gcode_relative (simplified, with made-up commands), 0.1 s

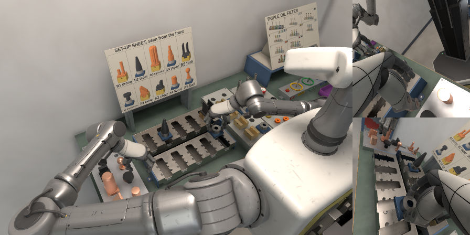R 481 -115 143, -1 0 -100, 64 76 -1, 31, tips 15 27 134, 26 75 135, 6 74 135, -11 47 60. L 473 262 123, 0 0 -100, 42 91 0, 51, tips 13 -17 134, 26 -84 135, 7 -84 135, -11 -43 71. Base. Camera -81 415 975, 61 -35 -71, -50 -86 0

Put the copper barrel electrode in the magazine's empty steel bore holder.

T1 G91 G1 X-0.9 Y6.5 Z-13.8 A0.0 B0.0 C0.0 S16.0
T2 G91 G1 X-7.3 Y10.7 Z-12.6 A0.0 B0.0 C-1.4 S51.1
